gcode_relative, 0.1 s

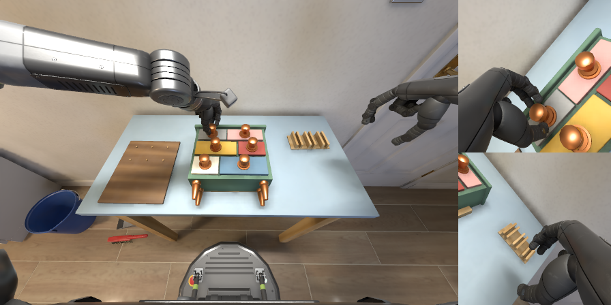R 380 -345 229, 0 0 -100, 94 33 0, 55, tips 15 12 125, 24 81 125, 6 82 125, -10 40 66, -22 39 59. L 486 55 136, -1 0 -100, -95 31 1, 30, tips 15 -25 125, 24 -69 125, 6 -69 125, -10 -40 66, -21 -39 59. Base. Head 0 46. Camera 132 -1 468, 60 0 -80, 0 -100 0

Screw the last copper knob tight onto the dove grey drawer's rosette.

T1 G91 G1 X0.0 Y0.0 Z0.0 A0.0 B0.0 C0.0 S54.7
T2 G91 G1 X0.1 Y-0.5 Z-0.1 A-0.1 B-0.2 C11.8 S30.4
